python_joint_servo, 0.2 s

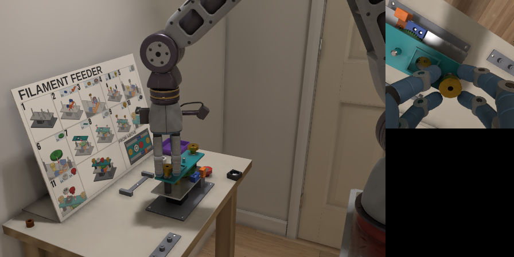R joints -16 21 112 0 47 -105, 761 139 116, 0 0 -100, -52 85 0, 18, tips 19 -17 147, 18 17 147, -18 17 147, -18 -17 146. Torso joints 383. Base. Camera 396 762 495, 41 -83 -37, -90 -44 -1
arm.servo_j([-0.286, 0.364, 1.960, 0.005, 0.820, -1.840])
arm.gripper.move(0.018)
arm.move_thumb(0.019, -0.017, 0.147)
arm.move_index(0.018, 0.017, 0.147)
arm.move_middle(-0.018, 0.017, 0.147)
arm.move_ring(-0.018, -0.017, 0.146)
torso.move(0.383)
base.move(0.000, 0.000, 0.000)

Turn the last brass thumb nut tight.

arm.servo_j([-0.287, 0.365, 1.958, 0.003, 0.822, -2.377])
arm.move_thumb(0.019, -0.018, 0.147)
arm.move_ring(-0.018, -0.018, 0.146)
